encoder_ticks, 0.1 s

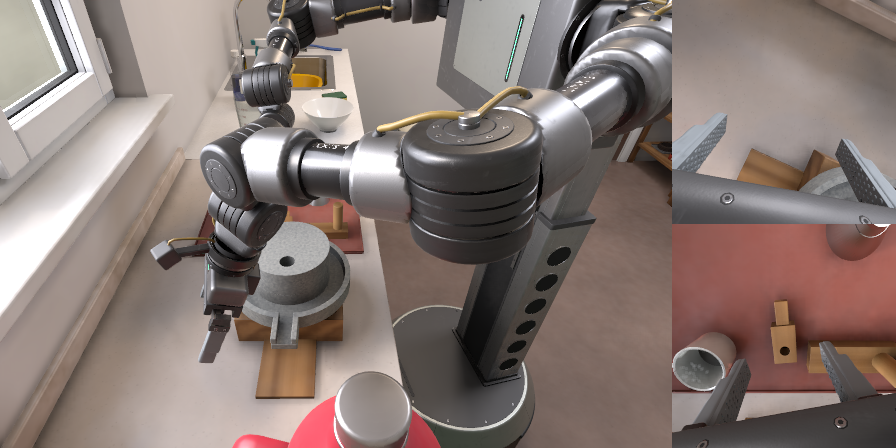R joints 80 19 -105 91 -72 -9 70, 505 -143 86, -1 2 -100, -100 -4 1, 70. L joints 86 32 -98 83 -63 -20 -42, 667 260 174, 40 0 -92, 0 -100 0, 110. Torso joints 829. Base. Camera 574 677 659, -19 -76 -62, -97 23 0
2963,2264,857,3084,1233,1951,2840,70,3023,2413,928,2990,1328,1816,1564,110,829,0,0,2048

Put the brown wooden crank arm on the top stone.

2974,2263,829,3092,1250,1951,2932,70,3025,2414,928,2990,1326,1817,1565,110,828,0,0,2048
